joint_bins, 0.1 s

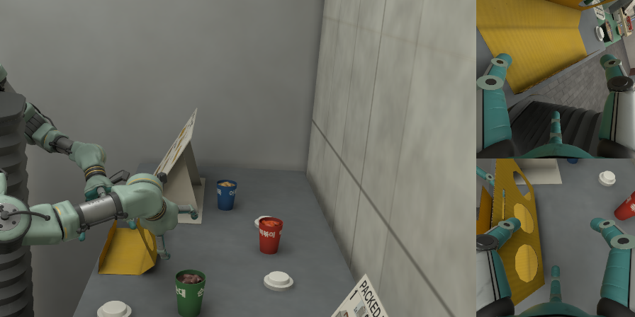R joints 22 38 -22 92 -122 73 -137, 536 -205 98, 37 67 -64, 69 -66 -29, 120, tips 0 -68 147, 59 34 147, -59 34 147. L joints 25 33 -59 102 -120 46 -64, 400 -13 36, 14 -81 -57, -6 -58 81, 142, tips 0 82 147, 71 -39 147, -71 -41 147. Torso joints 469. Base. Camera 288 -1488 683, 30 91 -29, 96 -29 6

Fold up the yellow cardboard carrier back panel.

128 129 125 129 131 127 115 216 128 128 128 128 128 128 128 128 128 128 128 128 128 128 128 128 255 128 128 128 129 127 128 128 128 128 128 128 128 128
